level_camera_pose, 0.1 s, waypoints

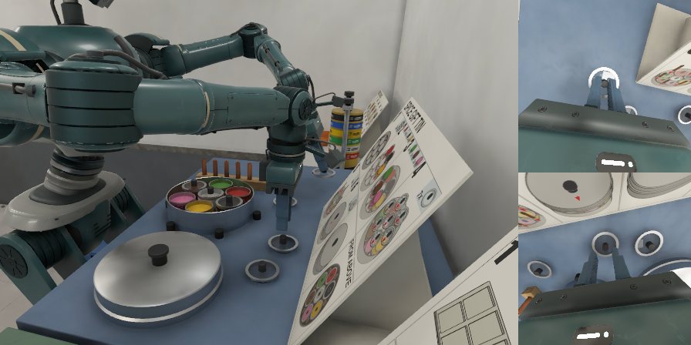R 46 308 558, -1 100 0, -25 0 -97, 27. L 160 287 796, 39 91 -11, -27 0 -96, 12. Base. Camera 365, 0 36 93, 100 0 0
R512577389499600500475500403027 L540572449539591489473500404012 B500500500

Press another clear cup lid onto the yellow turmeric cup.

R512578389500600500474500403026 L521570441538592489474500403001
